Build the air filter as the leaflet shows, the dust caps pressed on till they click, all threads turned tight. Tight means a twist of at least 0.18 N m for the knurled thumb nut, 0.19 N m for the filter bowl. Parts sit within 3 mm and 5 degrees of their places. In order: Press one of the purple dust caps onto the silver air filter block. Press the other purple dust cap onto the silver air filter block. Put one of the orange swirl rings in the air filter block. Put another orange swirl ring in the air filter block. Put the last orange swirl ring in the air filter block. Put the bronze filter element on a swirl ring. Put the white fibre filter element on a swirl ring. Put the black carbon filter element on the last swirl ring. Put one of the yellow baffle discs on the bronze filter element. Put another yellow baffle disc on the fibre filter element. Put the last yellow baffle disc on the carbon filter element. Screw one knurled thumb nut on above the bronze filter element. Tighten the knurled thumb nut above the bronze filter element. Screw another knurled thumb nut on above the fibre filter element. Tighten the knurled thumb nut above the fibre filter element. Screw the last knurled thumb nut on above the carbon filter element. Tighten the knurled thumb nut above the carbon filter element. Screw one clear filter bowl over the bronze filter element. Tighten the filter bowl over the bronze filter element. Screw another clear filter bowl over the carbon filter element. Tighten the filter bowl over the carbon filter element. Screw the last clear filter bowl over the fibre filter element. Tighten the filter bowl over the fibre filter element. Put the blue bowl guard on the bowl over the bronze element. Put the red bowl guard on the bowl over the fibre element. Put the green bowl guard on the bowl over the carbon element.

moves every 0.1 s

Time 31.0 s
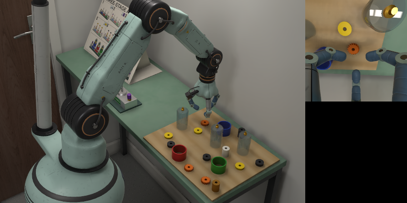C536 R552771603499600500487500599042t500471633i525514633m475514633e500649567

R506525498
R501514499
hold
hold
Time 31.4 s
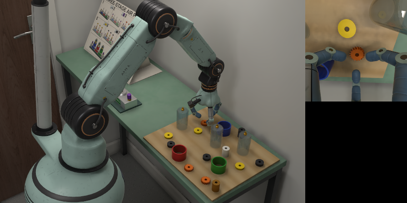C536 R554778603500600500486500599042t500471633i525514633m475514632e504653569

R500500501
hold
R499501500
R498503499
R497507499
